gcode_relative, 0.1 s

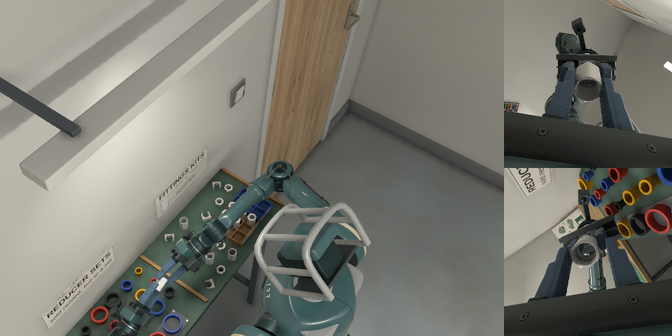R 439 116 211, 27 86 -44, -39 -32 -87, 41. L 443 150 199, -1 -94 34, 19 33 92, 29. Base. Camera -111 683 1764, 29 -55 -78, -83 -55 8

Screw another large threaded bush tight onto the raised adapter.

T1 G91 G1 X-0.9 Y-8.4 Z2.6
T2 G91 G1 X0.0 Y0.0 Z0.0 A0.0 B0.0 C0.0 S24.0
